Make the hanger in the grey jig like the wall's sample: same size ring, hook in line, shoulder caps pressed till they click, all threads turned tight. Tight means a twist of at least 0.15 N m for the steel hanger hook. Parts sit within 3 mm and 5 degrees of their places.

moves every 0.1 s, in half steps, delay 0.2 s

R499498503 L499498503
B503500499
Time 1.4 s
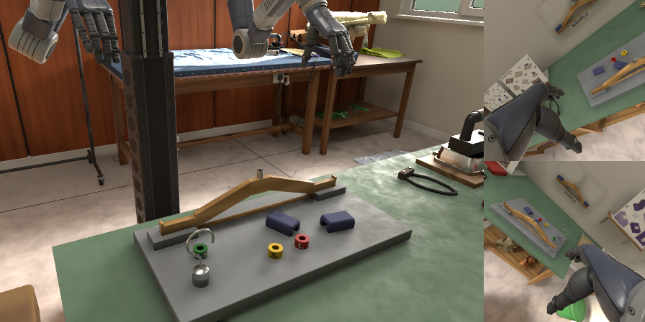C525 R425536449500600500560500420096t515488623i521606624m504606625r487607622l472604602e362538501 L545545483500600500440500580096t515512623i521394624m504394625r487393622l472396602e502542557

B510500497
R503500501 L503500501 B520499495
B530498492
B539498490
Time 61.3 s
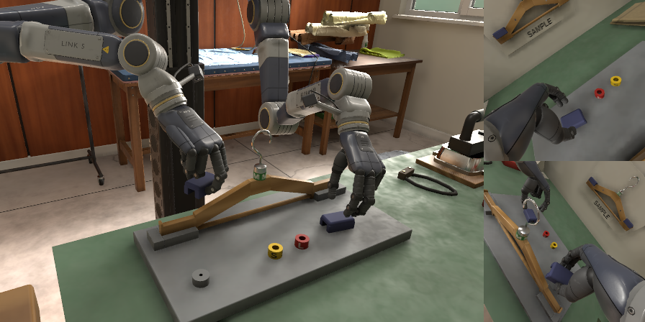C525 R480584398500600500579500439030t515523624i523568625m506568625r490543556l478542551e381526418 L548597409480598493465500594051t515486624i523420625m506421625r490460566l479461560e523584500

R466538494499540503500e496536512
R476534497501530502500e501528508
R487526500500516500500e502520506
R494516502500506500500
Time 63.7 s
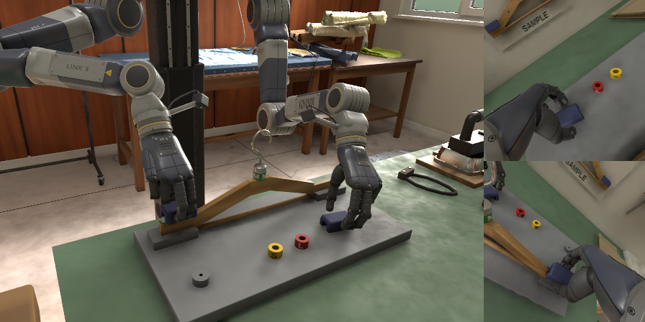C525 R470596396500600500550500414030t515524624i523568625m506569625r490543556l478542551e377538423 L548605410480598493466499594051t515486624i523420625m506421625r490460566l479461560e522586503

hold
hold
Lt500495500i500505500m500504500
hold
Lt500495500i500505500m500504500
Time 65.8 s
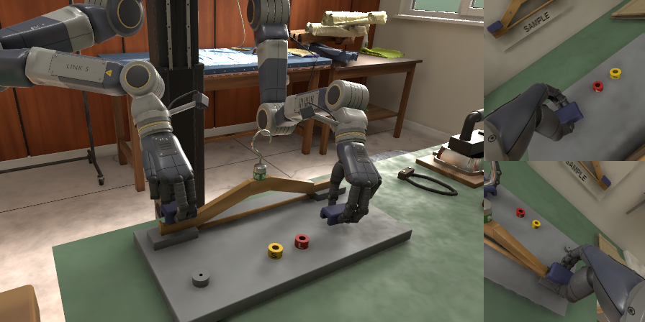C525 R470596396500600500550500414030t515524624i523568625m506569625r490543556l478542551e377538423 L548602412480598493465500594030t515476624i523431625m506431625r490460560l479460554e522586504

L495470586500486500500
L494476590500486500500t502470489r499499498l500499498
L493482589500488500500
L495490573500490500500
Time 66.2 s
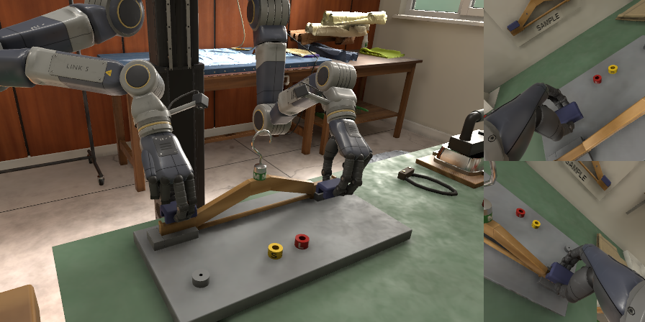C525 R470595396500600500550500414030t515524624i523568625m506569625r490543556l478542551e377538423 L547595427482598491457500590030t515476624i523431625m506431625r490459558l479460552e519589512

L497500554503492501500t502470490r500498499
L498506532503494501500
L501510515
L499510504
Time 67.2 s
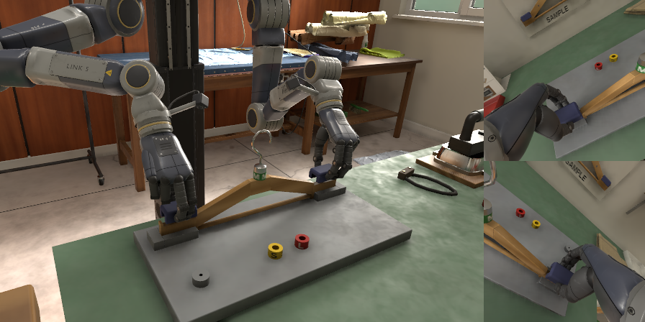C525 R470596396500600500550500414030t515524624i523568625m506569625r490543556l478542551e377538423 L546595442482598490450500586030t515476624i523431625m506431625r490457556l478459551e515592525

R499508503 L501510502
R499508503 L499510503
R499508503 L499508503
R501506502 L499506503
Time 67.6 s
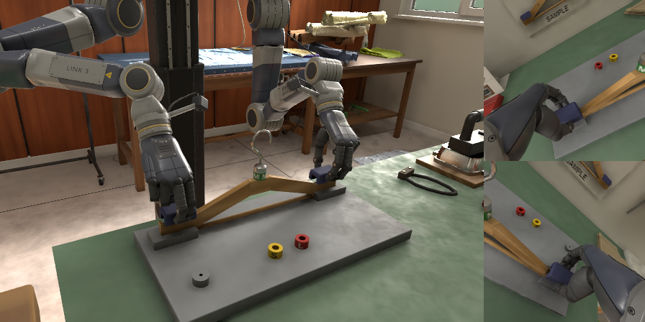C525 R470597396500600500550500414030t515524624i523568625m506569625r490543556l478542551e377539424 L546597442481598489450500586030t515476624i523431625m506431625r490457556l478459551e515592526

R501504502
R501504502 L501500502
R501502502497500499500
hold
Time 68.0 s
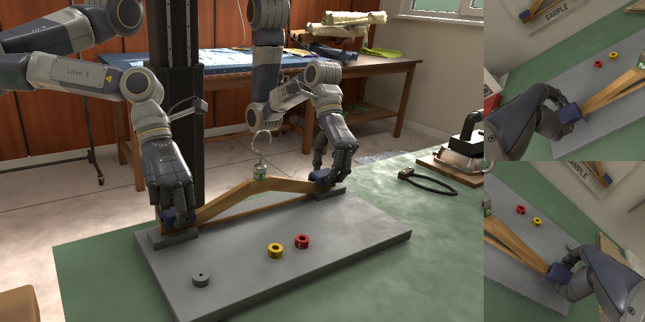C525 R470599396500600500550500414030t515524624i523568625m506569625r490543556l478542551e377540424 L546598442481598490450500586030t514476624i523431625m506431625r490457556l478459551e515592527

R499500503500500500500
hold
hold
R501500502 L501502502
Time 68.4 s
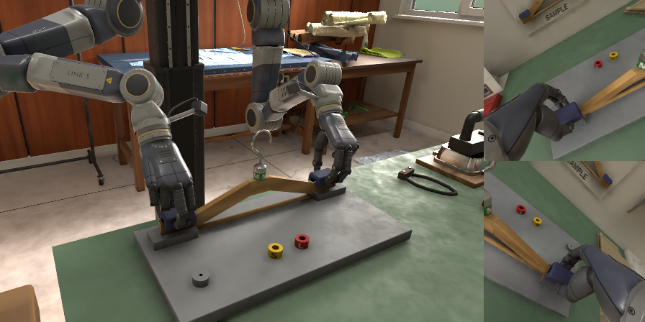C525 R470599396501600500551499414030t515524624i523568625m506569625r490543556l478542551e377541425 L546598442481598489450500586030t514476624i523431625m506431625r490457556l478459551e515592527

R501504504 L501506502
R501510504 L499512503
R501514502 L499514503
R499514503 L499516503
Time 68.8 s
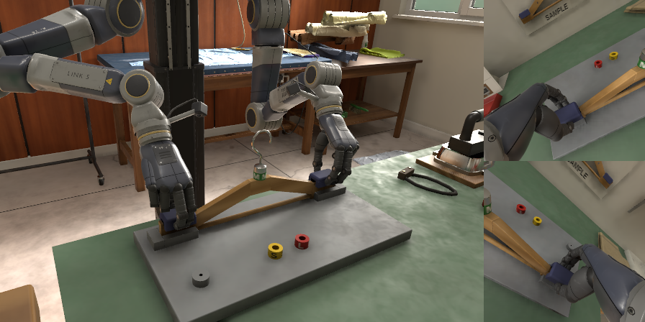C525 R470600396501600500551500414030t515524624i523568625m506569625r490543556l478542551e377541425 L546599441481598489450500586030t514476624i523431625m506431625r490457556l478459551e514592528

R499516503 L501516502
R499520503 L501518502
R499522503 L501522502
R499520503
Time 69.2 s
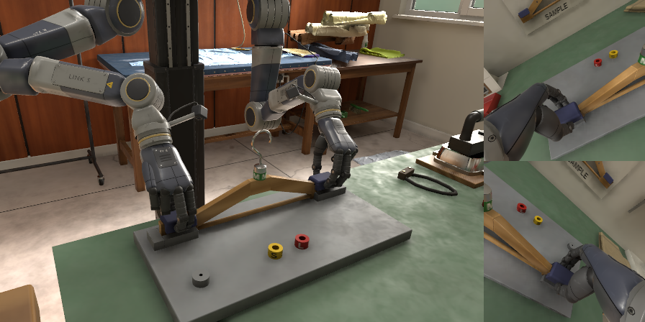C525 R470601396501600499550498414030t515523624i523568625m506568625r490543556l478542551e377542425 L546601442481598488450501586030t514476624i523431625m506431625r490457556l478459551e514592529

R499516503 L501518502t503469489l500499500
R501508502 L501510502
R501500502e501490496 L501502502
R499496503 L501498502
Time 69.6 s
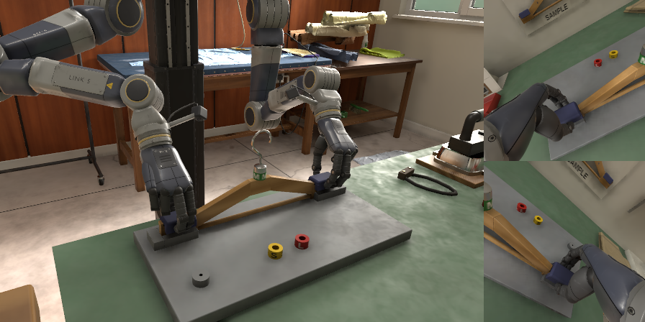C525 R470601396501600499550498414030t515524624i523568625m506568625r490543556l478542551e377543425 L546601442481598488450501586030t515476624i523431625m506431624r490457556l478458551e514592529

R499492503 L499494503
hold
hold
hold
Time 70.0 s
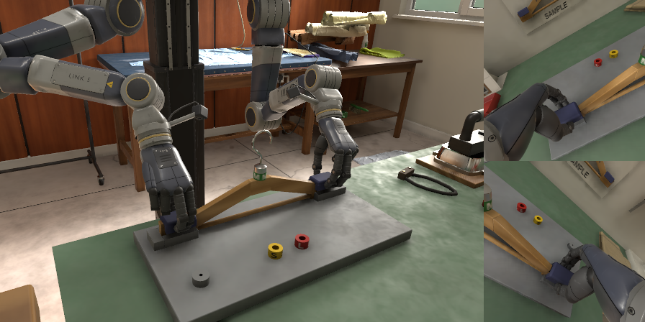C525 R470601396500600500550500414030t515523624i523568625m506568625r490543556l478542551e377541425 L546600441481598489450500586030t515476624i523431625m506431625r490457556l478458551e514592528

hold
L501502502
L501506502
L501512502
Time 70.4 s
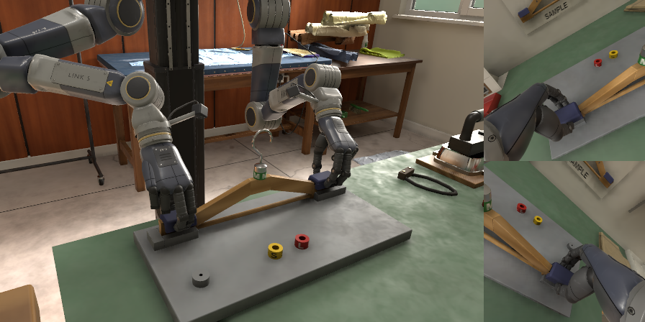C525 R470601396501600500550499414030t515523624i523568625m506568625r490543556l478542551e377541425 L546600442481598489450500586030t515476624i523431625m506431625r490457556l478458551e514592529

L501516502
L501522502
L501526504
R501498502 L501530504
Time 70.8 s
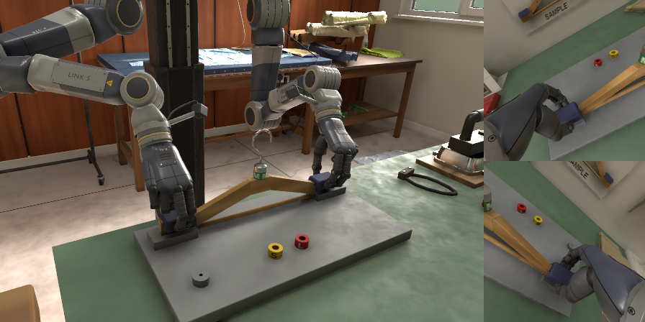C525 R470600396501600500550499414030t515524624i523569625m506569625r490543556l478542551e377541425 L546601441481598488450501586030t515477624i523432625m506432624r490457556l478458551e514592529

L501532502
L501528502
L499522504
L499514504
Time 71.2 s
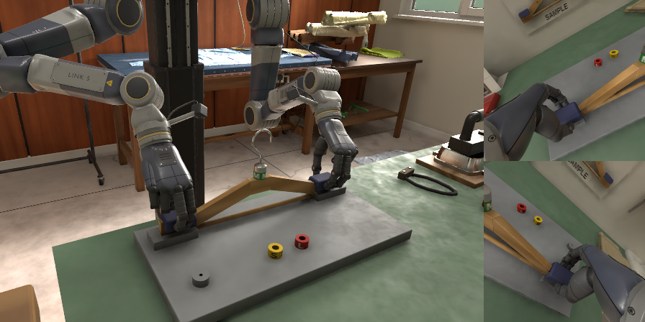C525 R470600397501600499550499414030t515524624i523569625m506569625r490543556l478542551e377541425 L546601441481597488450501586030t515477624i523433625m506433624r490457556l478458551e514592530

L499506503
L499500503
L499498503
L499498503
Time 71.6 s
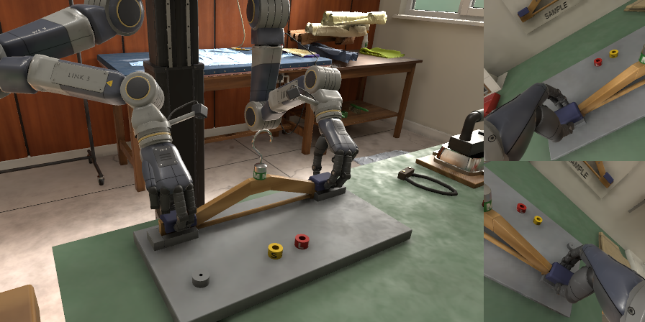C525 R470601396501600500550499414030t515523624i523568625m506569625r490543556l478542551e377541425 L546601441481598489450500586030t515477624i523432625m506432624r490457556l478458551e514592529

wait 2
Rt501516496i499492498m500492497 Lt502484496i499508498m500507498
R499500503t501500500i500499500m500499500 L501500502t500501500i500501500m500501500
R499502503t500499500i500502500m500501500 L501502502t500502500i500499500m500499500
Rt500498500i500503500m500503500 L499504503t500502500i500497500m500497500
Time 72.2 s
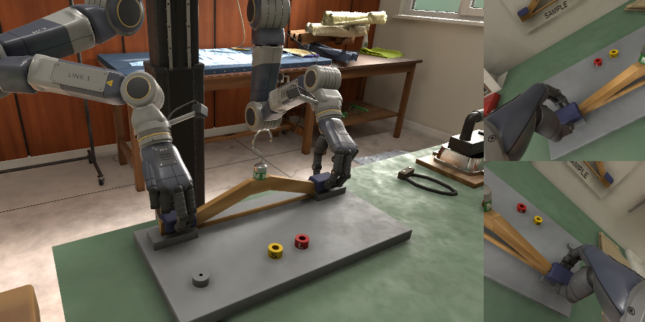C525 R470601396501600500550499414030t515523624i523569625m506569625r490543556l478542551e377541425 L546601441481598489450500586030t514477624i523432625m506432625r490457556l478458551e514592529

R501502502t500497500i500504500m500504500 Lt500502500i500496500m500496500
R501498502t500493500i500507500m500508500r500499502l500499501 Lt500507500i500492500m500492500r500501502l500501501
R501492504t500489500i500511500m500512500r500497503l500500503 L501496502t500510500i500488500m500488500r500504504l501503503
R501482504m500509500r500498506l500499504 L501490502r500501505l500502504
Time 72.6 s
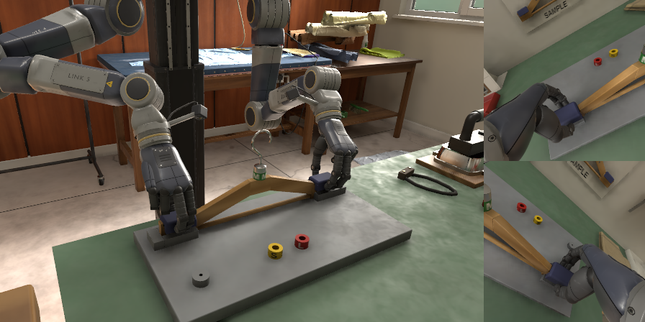C525 R469601396501600500550499414037t515520624i523572625m506572625r490543556l478542551e377541425 L546601442481598490450500586037t514480624i523429625m506429625r490457556l478458551e514592529

R501464502t500495500r500499504 L501476504r500501503l501501506
R499444503l501497504 L503462508501500497500i501498500r500499505
R497424503r500500502l501498503e496454487 L501446516503500495500l501501504
R493414504r500500502l501499503e492444488 L500434525506500492500l500500502
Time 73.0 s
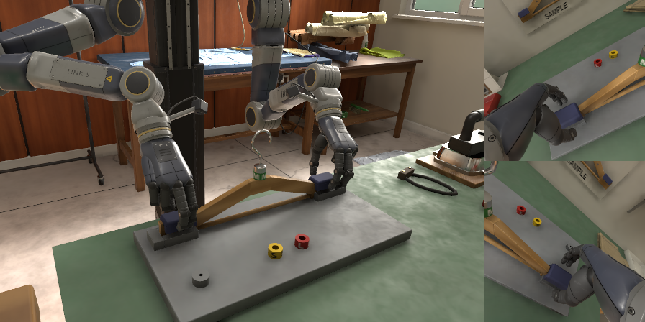C525 R470597396501600500550499414058t515510624i523582625m506583625r490540561l478541555e377539424 L546599442481598489450500586057t514489624i523417625m506417625r490459561l478460555e514592528

R481418513r500500502 L500426538508500487500r500500502
R466430520r500500502 L499422547510500484500l500500501
R453448524501500502500r500500502l500500501 L497428549510500484500r500501501
R448466528r500500502 L500438544510500484500r500501501
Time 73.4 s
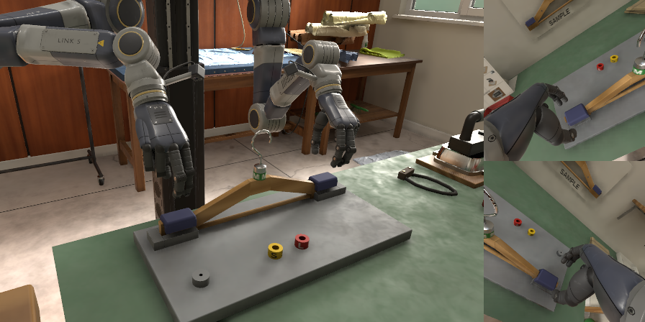C525 R468580397501600500550499414058t515510624i523583625m506583625r490540564l479539559e374529423 L546586447488599493449500586059t514490624i524417625m506417625r490459564l478461559e517591521

R459480522e463482540 L502454531506500487500e496486451
R473488515 L501472521504500494500e474488454
R488494508 L499488511504502499500e476492472
hold
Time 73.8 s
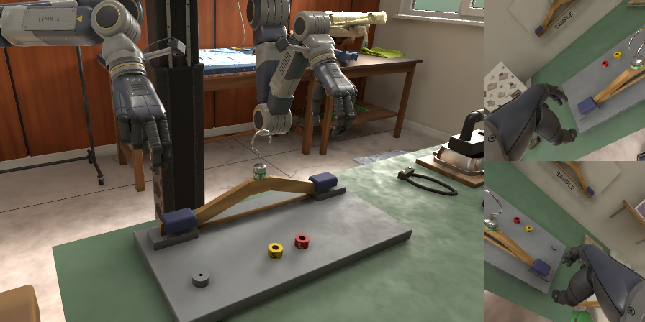C525 R458571402500600500550500414058t515510624i523583625m506583625r490540566l479539560e365524432 L547572456499600498449501586059t514490624i524417625m506417625r490460566l478461560e519589511

hold
hold
hold
hold
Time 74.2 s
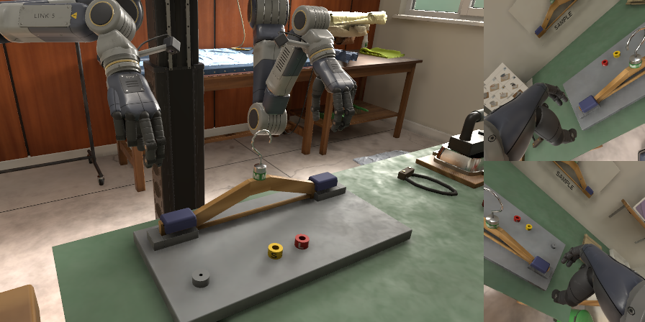C525 R456571403500600500551500414058t515510624i523583625m506583625r490540566l479539560e364523433 L547571457500600500450500587059t514490624i524417625m506417625r490460566l478461560e516588507

hold
hold
hold
hold
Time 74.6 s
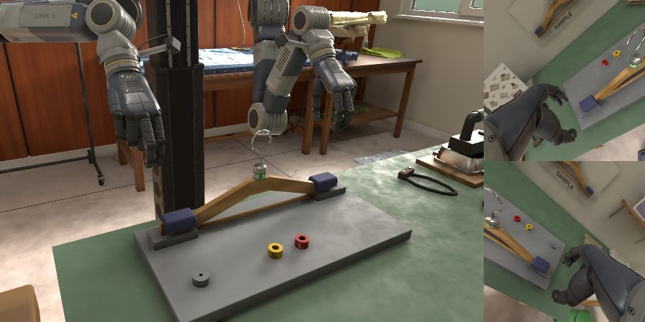C525 R456571403500600500550500414058t515510624i523583625m506583625r490540566l479539560e364523433 L547571457500600500450500587059t514490624i524417625m506417625r490460566l478461560e516588507

hold
hold
hold
hold
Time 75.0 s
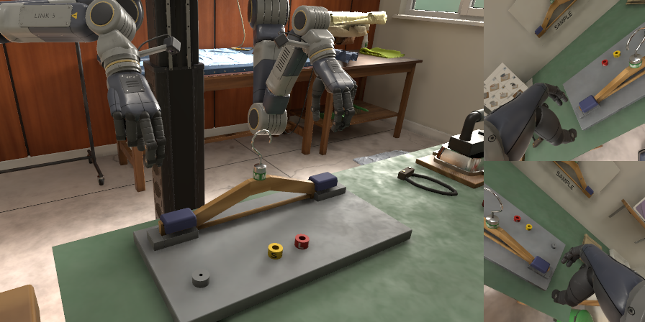C525 R456571403500600500550500414058t515510624i523583625m506583625r490540566l479539560e364523433 L547571457500600500450500587059t514490624i524417625m506417625r490460566l478461560e516588507

done
